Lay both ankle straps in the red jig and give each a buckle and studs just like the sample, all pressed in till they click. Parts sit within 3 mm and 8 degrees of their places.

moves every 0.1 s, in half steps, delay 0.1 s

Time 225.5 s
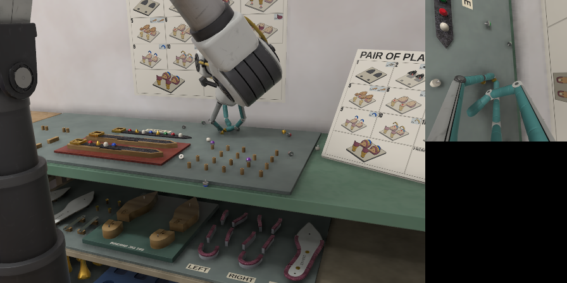C517 R506583555490579560579470553032t500489700i462478623m490507700e512521419

hold
hold
R495486497500494487500t500503499
R488474497499484470500
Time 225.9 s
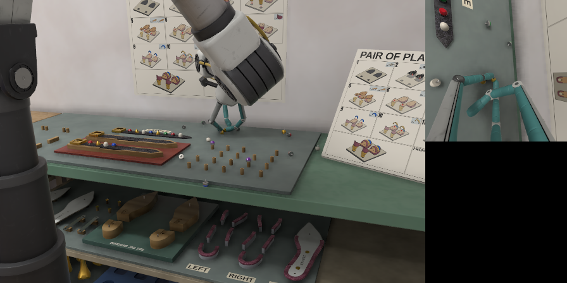C517 R506583555490579560579470553033t500487699i462478623m490506700e513520419

R478468491494466444500
R469470487489452421500
R461478483481440406500
R458484482476436399500e506478547
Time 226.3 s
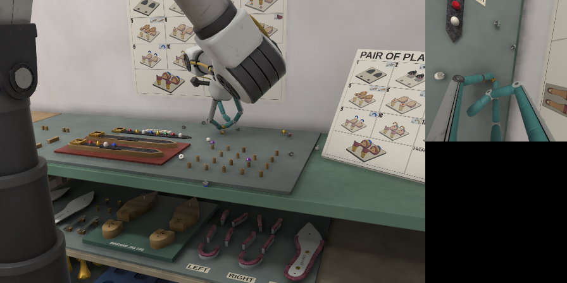C517 R504580553501582558561454565033t500487699i462478623m489505700e514519421

R456492481469434398500
R457496479464434400500
R457502479456436403500
R457506479449436404500
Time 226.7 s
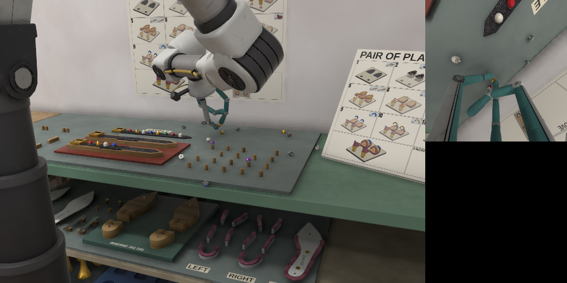C517 R499578550527582551504446584033t500487699i462478623m489505700e513516429

R456510481443438408500e458480586
R459516480438442408500e449480586
R459520480432444411500e436482587
R462526482432450416500e425488581
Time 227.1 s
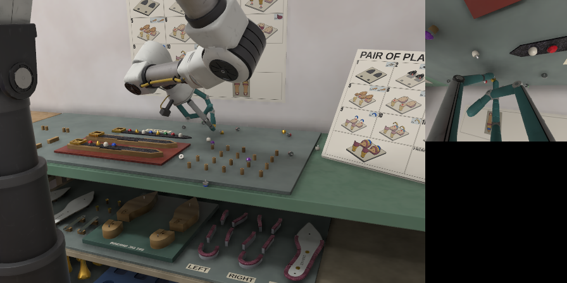C517 R495580546553574542453484587033t500488699i462478623m489505700e507513442

R469526485441462434500
R478526490456474452500
R487516494
R494510495488494488500
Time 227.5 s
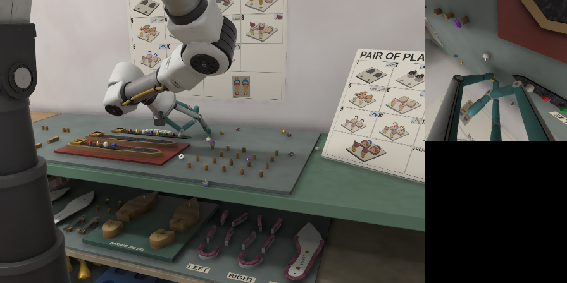C517 R491584543571561535437533570033t500488699i462478623m489505700e496512453

hold
hold
hold
hold
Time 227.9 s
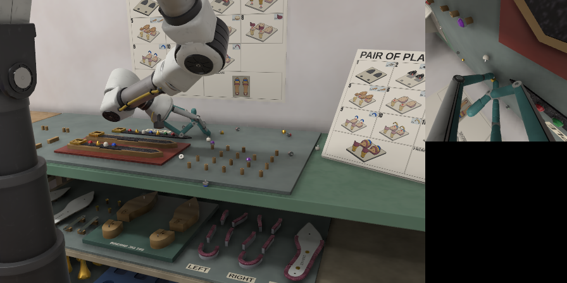C517 R491585542574559534437541567033t500488699i462478623m489505700e494512454

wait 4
R498500499
R498504499
R496506498
R496504498
hold
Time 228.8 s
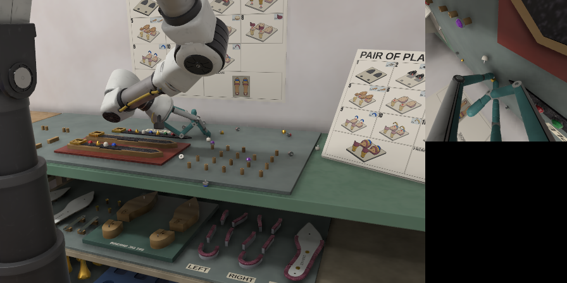C517 R491586542574559534437540567033t500488699i462478623m489505700e493513454

hold
hold
hold
Rt500498499m498501499
hold
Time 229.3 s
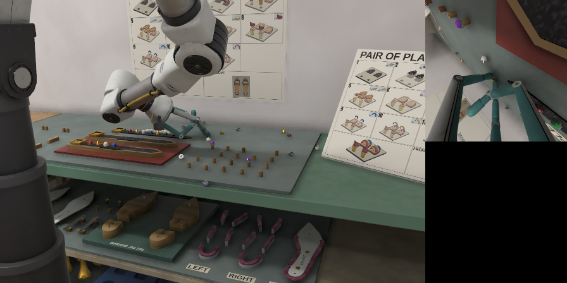C517 R490586542574559534437540567033t500487699i462478623m489505700e493513454

hold
Rt500496501m497502501
Rt500497501
Rm498502501
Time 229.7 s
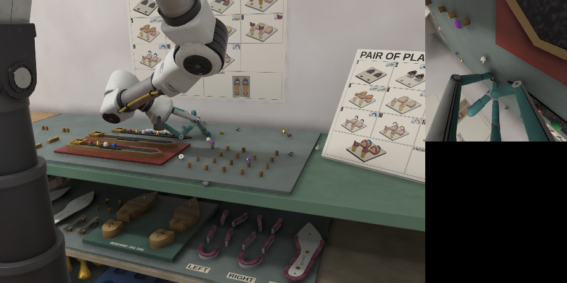C517 R490586542574559534437540567038t500484699i462478623m486507699e493513453

R498498499
Rm500501500
hold
hold
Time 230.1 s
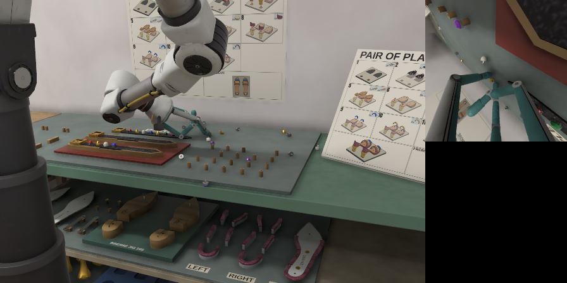C517 R490586542574559534437540567039t500483699i462478623m485508700e493513454

R498484499
R498472499501502503500
R500466500511510514500
R503468499523522527500
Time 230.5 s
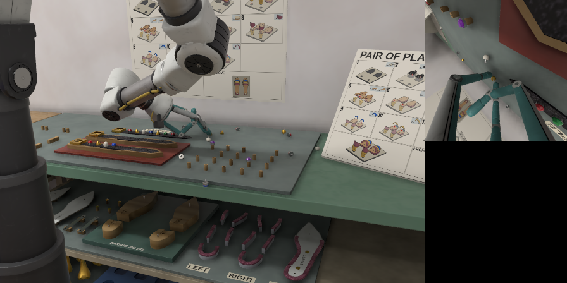C517 R490584542573559534437540567039t500483699i462478623m485508700e494512453

R507472499538540545500
R509474500547554558500e536508462
R513474502554566568500
R514474503552574572500
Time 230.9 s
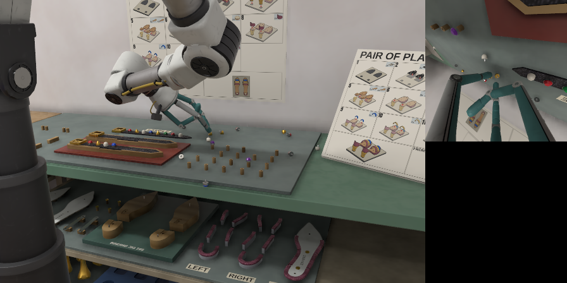C517 R491581542564570531448510585039t500483699i462478623m485508700e498513450

R514476503549582573500
R514478503543586572500
R517482502537588569500
R517484502534590568500e492522471
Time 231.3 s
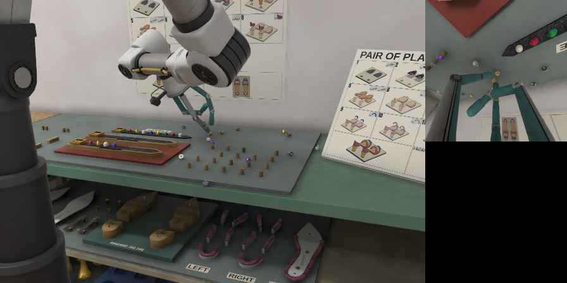C517 R492578543545585527494473596039t500483699i462478623m485508700e501516443

R517486502528594567500e485520481
R517486502521598566500e478518490
R514488503515600565500
R514492503508598562500
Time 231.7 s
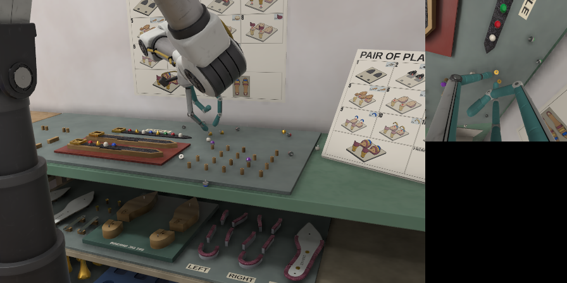C517 R494577543523595522553469579039t500483699i462478623m485508700e499520439

R511498501503584553500
R509502500500568542500
R505504498499544526500
hold
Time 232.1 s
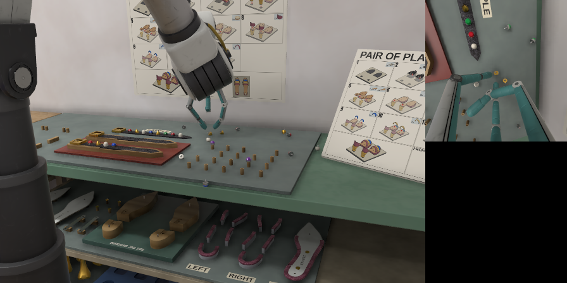C517 R495577543504598518589489545039t500483699i462478623m485508700e494522440

R498500499
hold
hold
hold
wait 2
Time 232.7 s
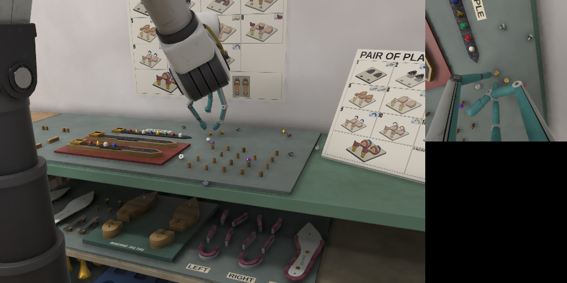C517 R495578543501599517592492539039t500483699i462478623m485508700e492522440

R500492500498482499500
R502486501497460501500
R505484504494432504500
R508486506492410507500
R509490509493396510500
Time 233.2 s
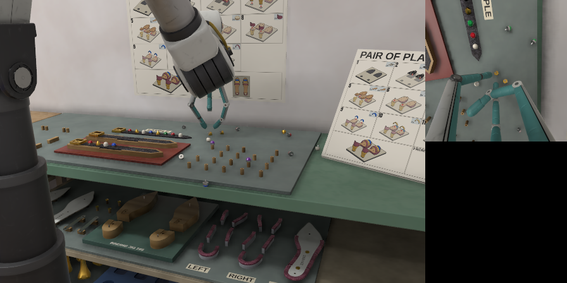C517 R495577543498599515584493554039t500483699i462478623m485508700e495520441

R512494508497388512500
R512496508500386513500
R510498507504386515500
R509498509509386518500
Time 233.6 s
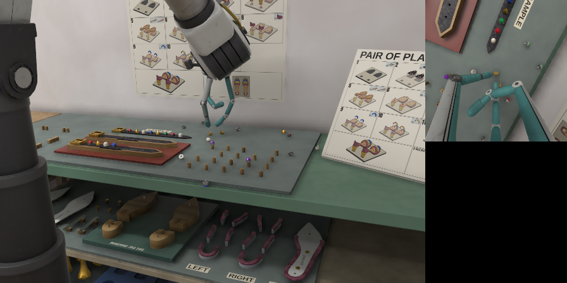C517 R496576544486599507539499592039t500483699i462478623m485508700e503512447

R509500509512388521500
R512504508515388523500
R512506508517392524500
R508508506518408522500
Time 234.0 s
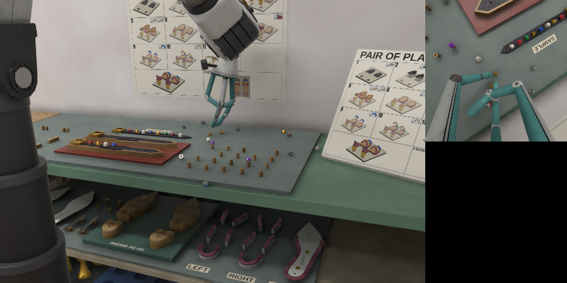C517 R497576545473596499478495597039t500483699i462478623m485508700e507504454

R505508504515428519500
R499506502512454512500
hold
hold
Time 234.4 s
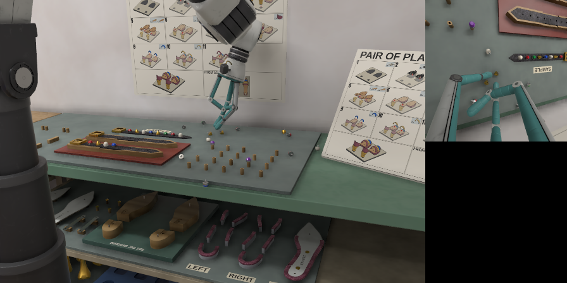C517 R498578546464593493440482578039t500483699i462478623m485508700e505497461

hold
hold
hold
hold
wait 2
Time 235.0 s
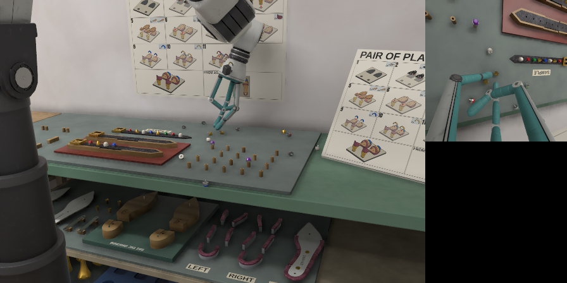C517 R498578546463593493437481575039t500483699i462478623m485508700e505496462

R485504495498504499500
R473512491498506499500
R469520490
R475524492
R485520495501502498500
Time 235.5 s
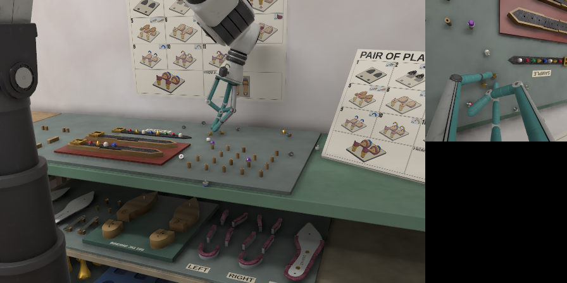C517 R495580545463593493439482577039t500483699i462478623m485508700e504499460

R490514497
R495508497
hold
Rm499501499
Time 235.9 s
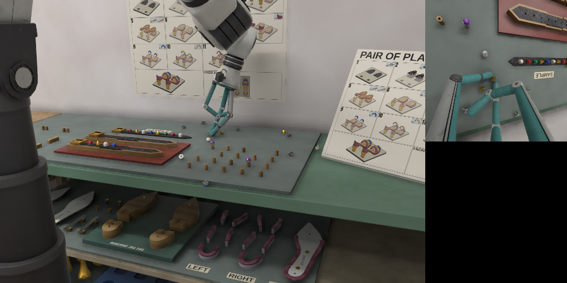C517 R494583545464593493439482577039t500483699i462478623m485508700e503500460

Rm499502499
hold
Rt500498501m500500501
Rt500502501m502498501
Rm502498501
hold
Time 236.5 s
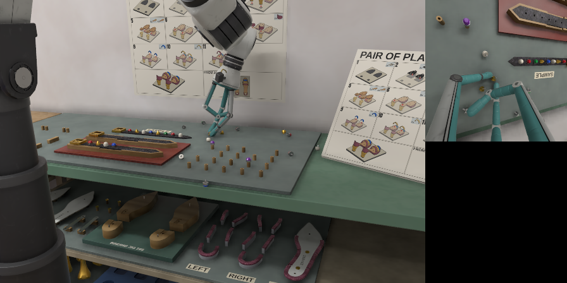C517 R494583545464593493439482577040t500483700i462478623m485509700e503500460

Rt500502500m502498500
Rt500502501m503498500
Rm503498500
Rt500503500m503499500
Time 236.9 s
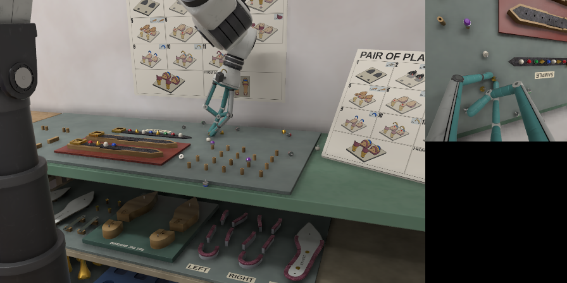C517 R494583545464593493439482577036t500485700i462478623m488507700e503500460

Rt500502500
hold
Rt500501500m502498499
Rm503497499
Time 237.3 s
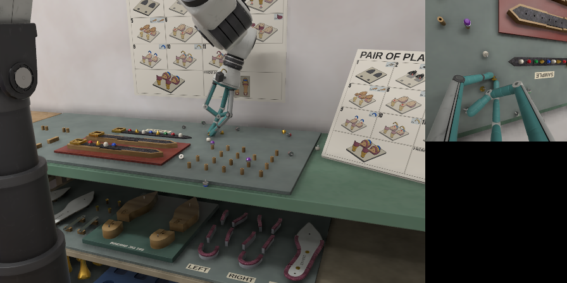C517 R494583545464593493439482577034t500486701i462478623m490507700e503500460

Rm503496499
Rm503496499
Rm502496499
Rm501497499
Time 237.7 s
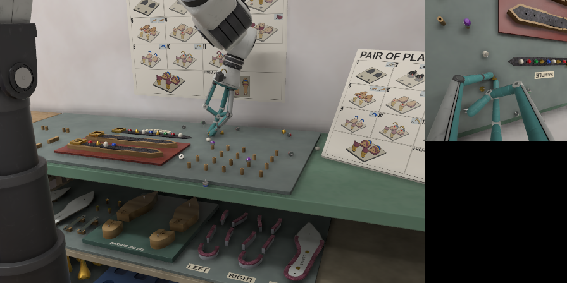C517 R494583545464593493439482577033t500485701i462478623m491505700e503500460

R495500497m500497499
Rm500498499
Rm500499500
Rm501500500
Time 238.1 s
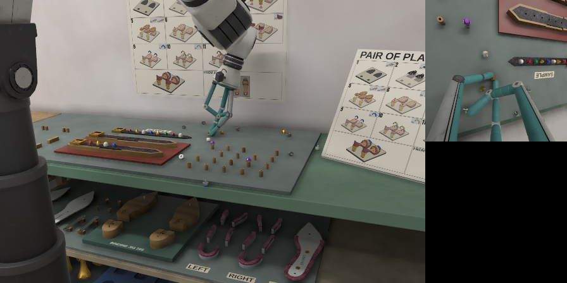C517 R494583545464593493439482577034t500485701i462478623m490505700e503500460

hold
Rm503500499
Rm503500499
hold
